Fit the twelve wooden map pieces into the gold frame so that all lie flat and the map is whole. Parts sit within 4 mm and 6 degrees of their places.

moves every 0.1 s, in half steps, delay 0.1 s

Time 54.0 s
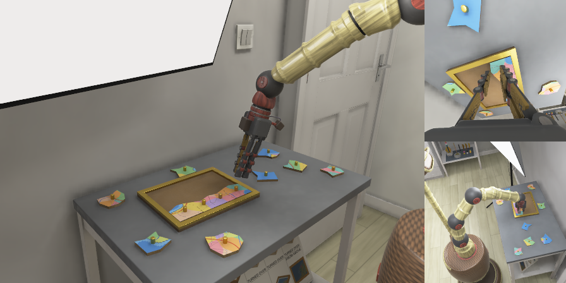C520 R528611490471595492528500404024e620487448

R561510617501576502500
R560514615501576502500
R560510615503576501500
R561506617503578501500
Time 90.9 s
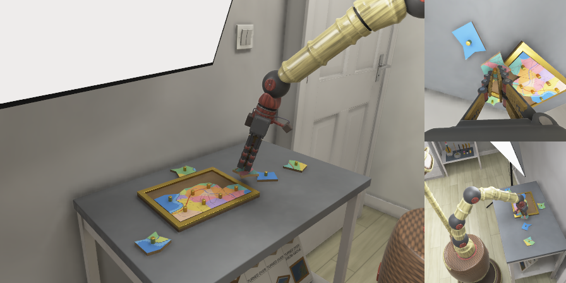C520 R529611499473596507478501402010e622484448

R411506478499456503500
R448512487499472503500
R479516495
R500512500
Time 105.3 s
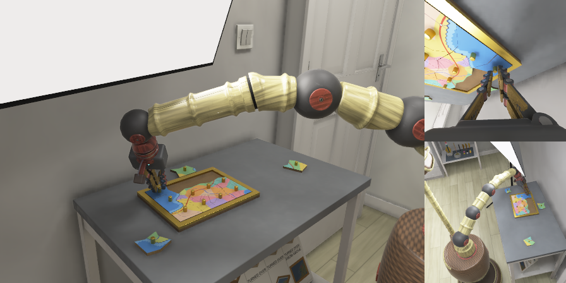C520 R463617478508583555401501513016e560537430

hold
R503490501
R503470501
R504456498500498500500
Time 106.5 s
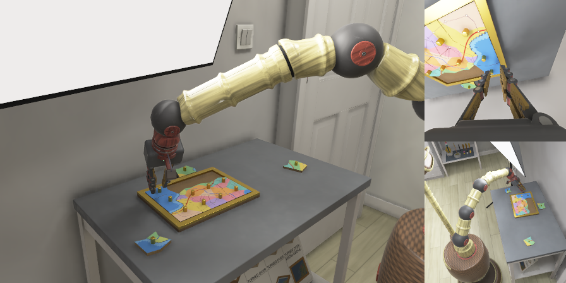C520 R465610464479585548409501458024e577511425

R508498439494426497500
R506500440495424496500
R504500441495424496500
R504502441496426497500
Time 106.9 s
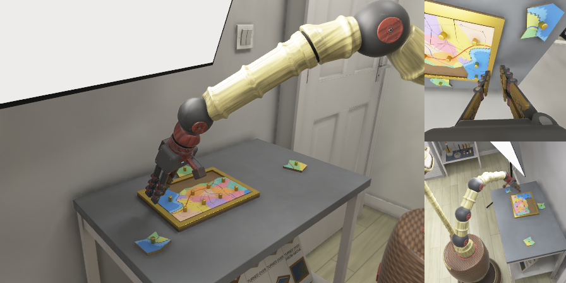C520 R466611449459587527448501415024e588500426

R503500444498428496500
R504500445498430496500
R503500444497428495500
R503500444497428495500
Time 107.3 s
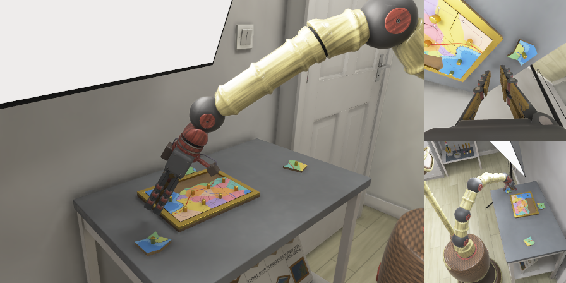C520 R467611439454588507488502401024e590498427

R503498442499426494500
R500498441500426496500
R500500445500434496500
R500504454499444498500
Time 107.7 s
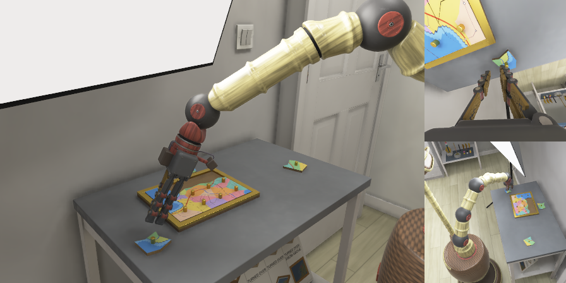C520 R467612426461590483543501410024e586502429

R501504468499460498500
R503506480499476498500
R503502489
R503498496498496501500
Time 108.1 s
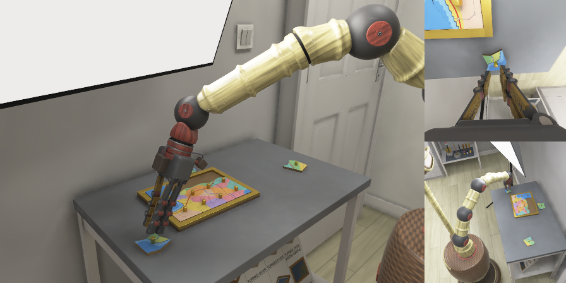C520 R467614421468591474563500422024e584504429

hold
R504496503
hold
R503502501
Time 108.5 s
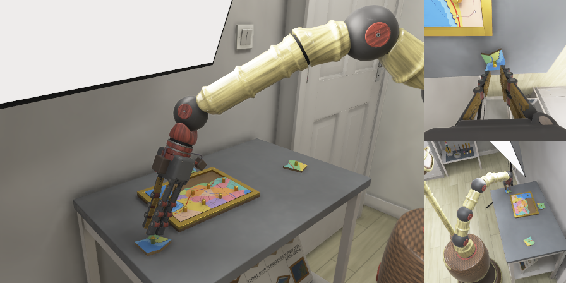C520 R467614420468591473564500424024e583505429

R502510499
R502518499
R502522499
R503518501
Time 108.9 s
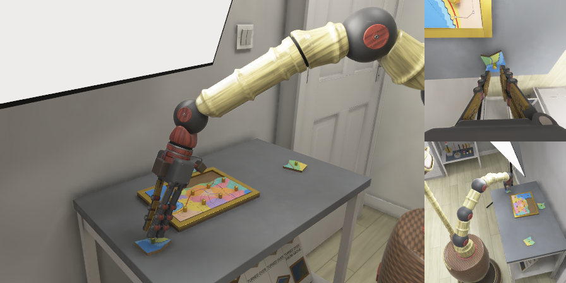C520 R467617420468591473564500424024e582506429

R504512500
R504504500
hold
hold
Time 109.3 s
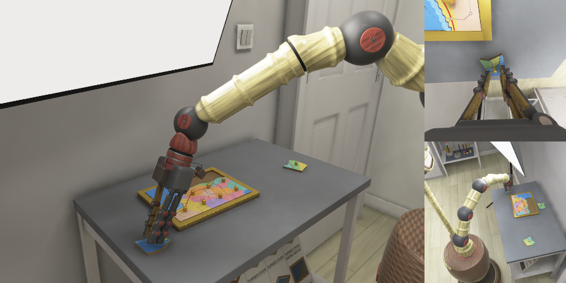C520 R467620420468591473564500423024e581507429

hold
R503496501500500500482
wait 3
R503496501
hold
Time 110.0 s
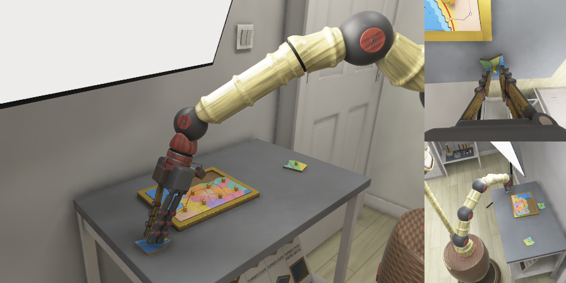C520 R467620420468591473564500423017e581507429

hold
hold
hold
hold
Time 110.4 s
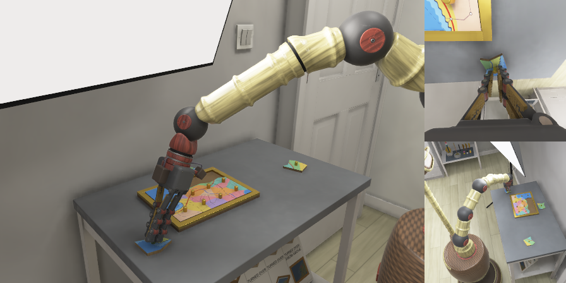C520 R467620420468591473564500423010e581507429

hold
hold
R503488501
R503472501
R505458504501502502500
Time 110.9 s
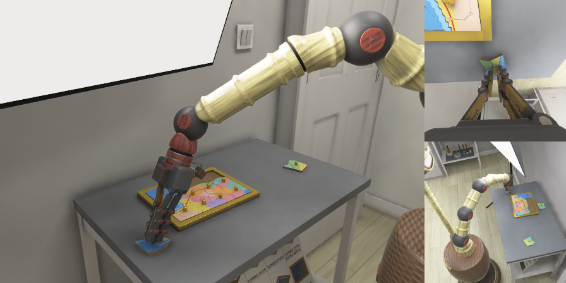C520 R467619420468591473564500423010e582507429

R506454511501508502500
R508458532500524500500
R512466564499544498500
R518476588500560500500
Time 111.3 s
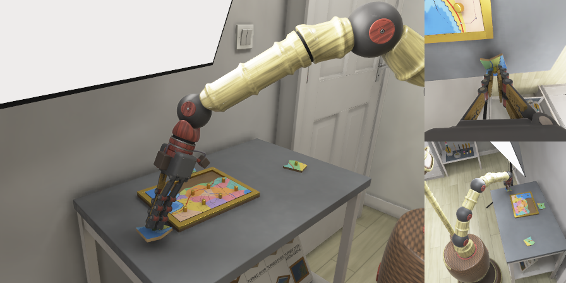C520 R468611426464591479552500414010e587502430

R519486599500568500500
R518492597500570500500
R517496595502570499500
R518498597502570499500
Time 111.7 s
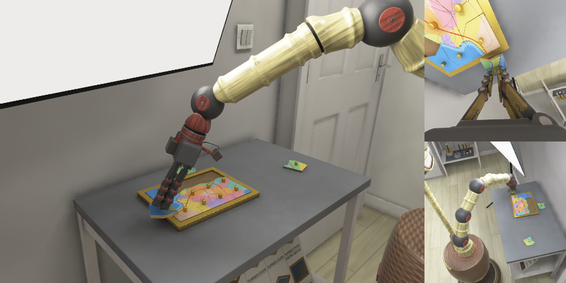C520 R471610443458591494513500401010e591498432

R517496598502570499500
R517494598501570502500
R517496598503570501500
R517498598502570499500
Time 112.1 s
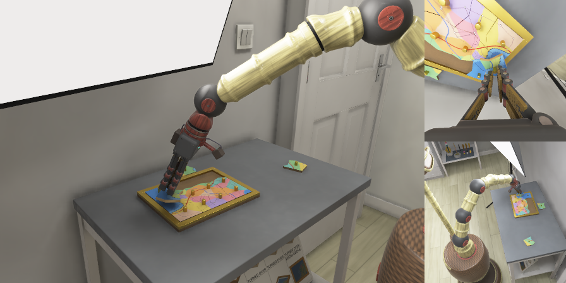C520 R473610463460591514466500406010e592497435

R514498597502570499500
R513502591502566499500
R512504580503558501500
R511510558503542501500
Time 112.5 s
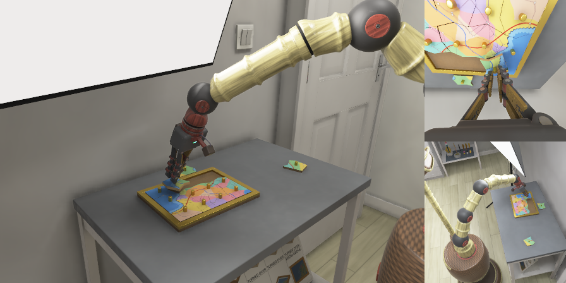C520 R476610483473591532425501434010e587502439

R507516530501522502500
R505516509
hold
hold
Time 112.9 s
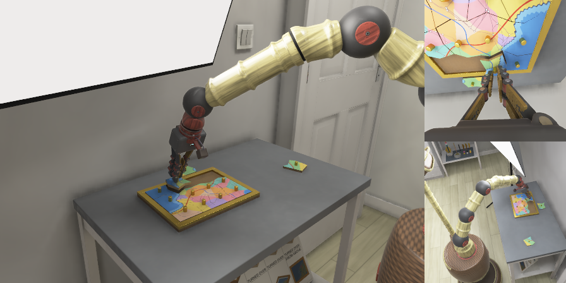C520 R476613487475590535419500442010e585505440

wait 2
R503500501
R504504503
R504508503
R504508503
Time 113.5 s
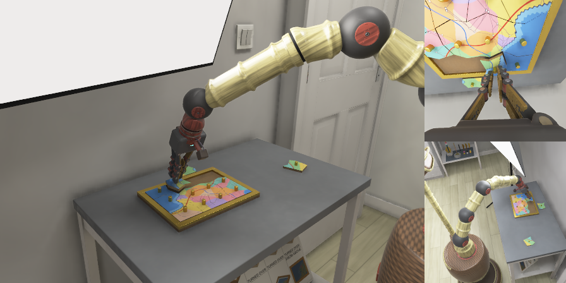C520 R476614487475590535419500442010e585505440

R503508501
R502506499
R502506499
R501504497
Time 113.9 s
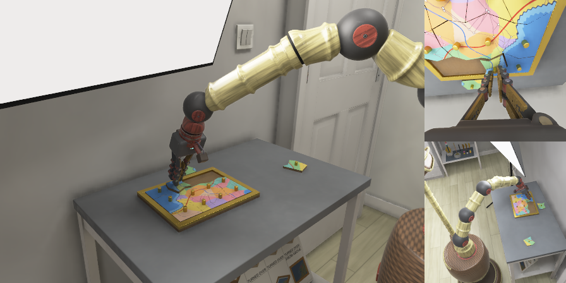C520 R476617487476590535419500442010e584506440

R503504496
hold
hold
R503498501499500498514
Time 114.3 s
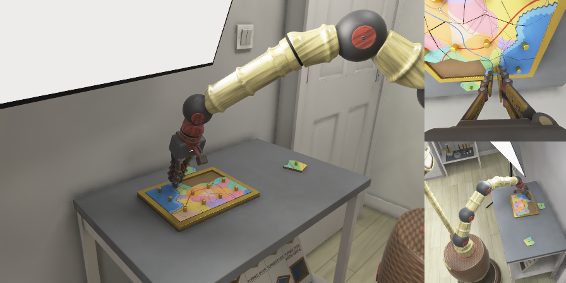C520 R476618487475590535419500442010e584506440

hold
R503498501
hold
hold
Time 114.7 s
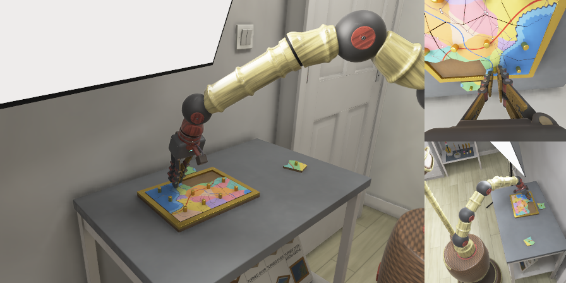C520 R476618487476591535419501442011e583507440

hold
hold
hold
R503488501
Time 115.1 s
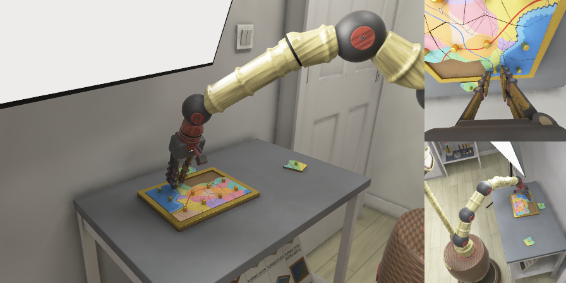C520 R476618487476591535419501442024e583507440

R503470501
R504454500501502502500
R516454500501506502500
R534466504504514503500
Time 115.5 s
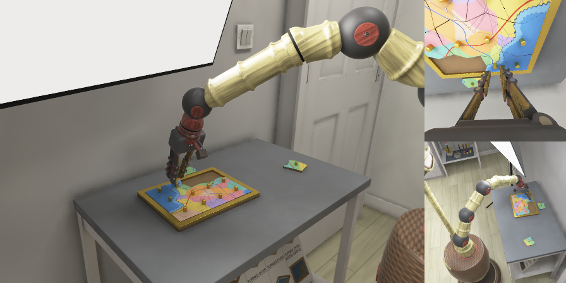C520 R476612487476590535418501443024e585505440

R564478513507530505500
R583486523513548507500
R582492538516558505500
R555496555518564504500
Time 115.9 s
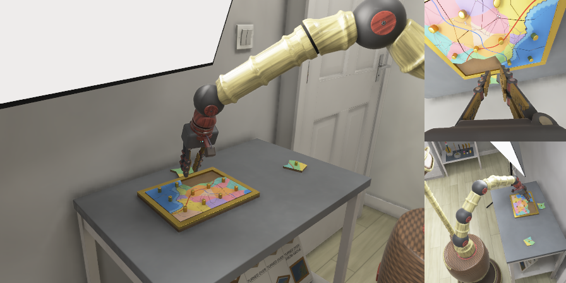C520 R489609490482587546407500463024e591499438

R519502574519564501500
R489506585518562499500
R466506589517556498500
R454508584515548499500
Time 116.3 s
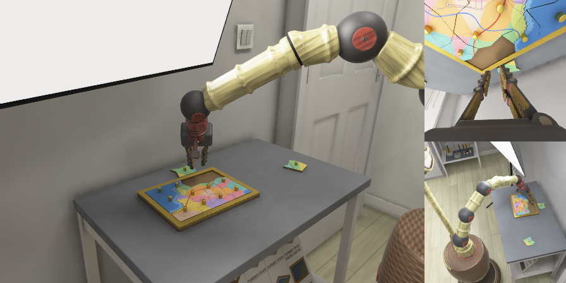C520 R491609504504581559400501505024e583507440

R452510571512538498500
R459512559511528499500
R471514539508516498500
R486514521504508500500
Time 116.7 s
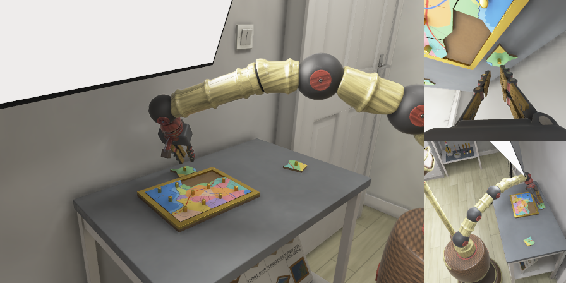C520 R481612518520576562405501530024e567530447

R498508508
R502498504
hold
hold
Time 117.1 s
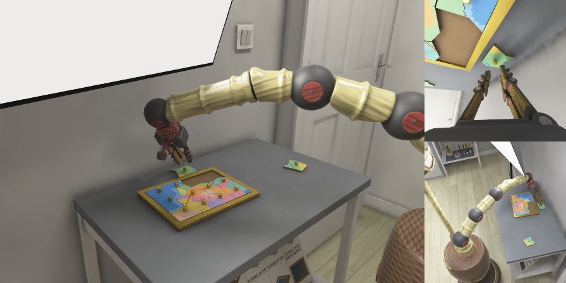C520 R480614519522575562405501532024e564537449

hold
hold
R503506501
R502514504
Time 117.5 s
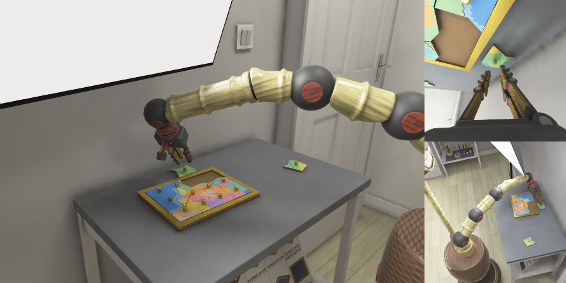C520 R479614520521575562405501531024e564537449

R502524504
R504522503
R504518500
R504508500
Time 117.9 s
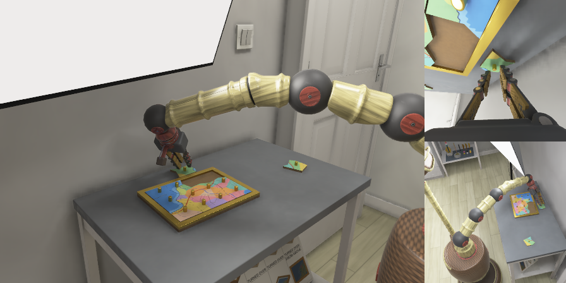C520 R479619520522575562405501532024e563540449

hold
hold
hold
R504496500500500500483
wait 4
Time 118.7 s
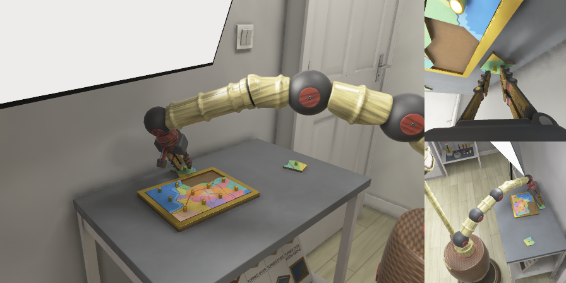C520 R479620520522575562405501531024e563540449

hold
hold
hold
hold
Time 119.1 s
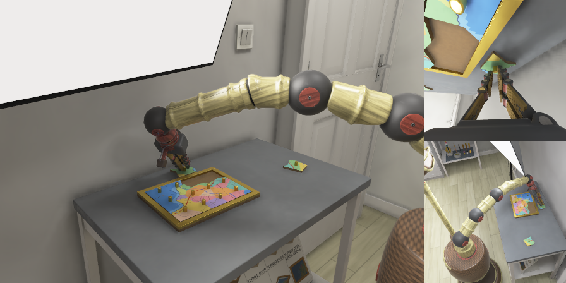C520 R479620520522575562405501531010e563540449

hold
hold
hold
R503488501
R503474501
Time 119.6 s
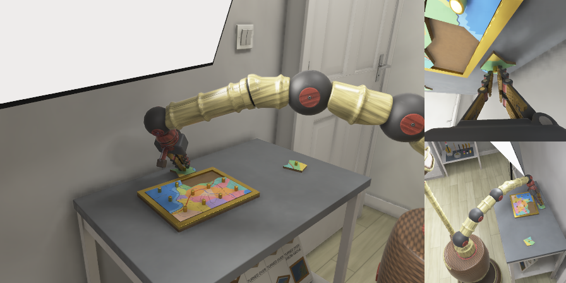C520 R479620520522575562405501531010e563540449

R505462497500496500500
R509460495500488500500
R510464493498472501500
R511472487496454502500
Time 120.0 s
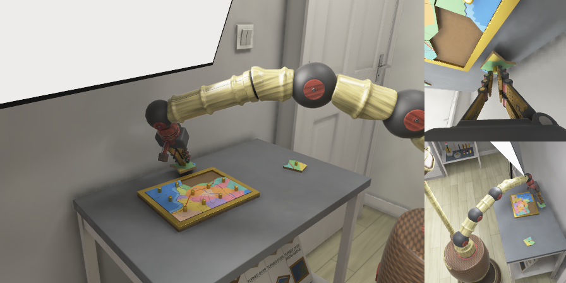C520 R480614520518575563403501526010e565535448

R514476483492440502500
R516480480491432500500
R516480480488428499500
R517484482487426498500
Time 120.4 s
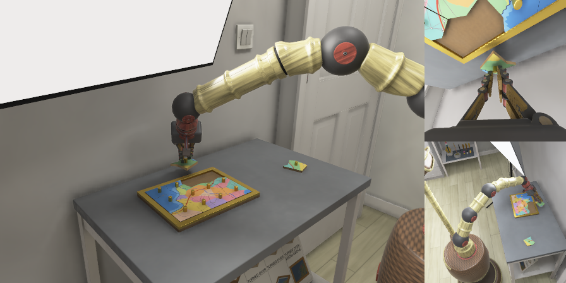C520 R482610516491578562401501484010e578515446

R514484483488426495500
R513488486488428495500
R511490487490432494500
R510490490493438495500
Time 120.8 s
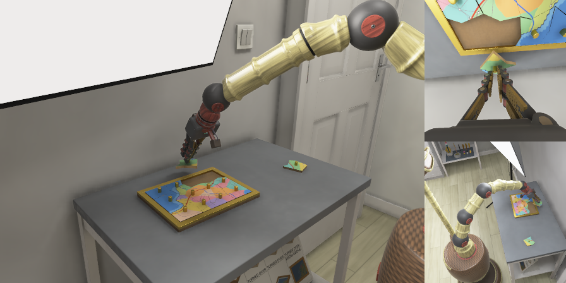C520 R485608512464583542425501434010e595499448

R509488491494444494500
R508490489495446496500
R508492489495446496500
R509494491497444495500
